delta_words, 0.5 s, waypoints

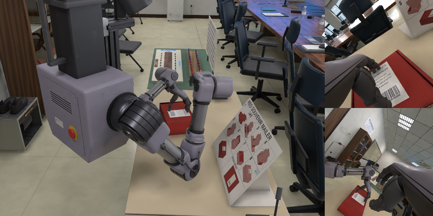R 144 533 1153, -16 82 55, -22 -57 79, 50, tips 15 14 125, 23 79 125, 5 80 126, -14 79 122, -35 80 109. L 98 790 1455, -10 99 -2, -98 -11 -19, 84, tips 15 3 124, 25 -97 125, 5 -96 125, -15 -97 122, -38 -96 106. Base. Camera 1664, 1 47 88, 100 -1 0

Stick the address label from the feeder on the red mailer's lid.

R near 1t500500500i500500500m500500500r500500500l500500500 L left 19 up 10 near 16 tipleft 1 open 9t500504500i500496500m500493501r500496500l500498499 B500500500
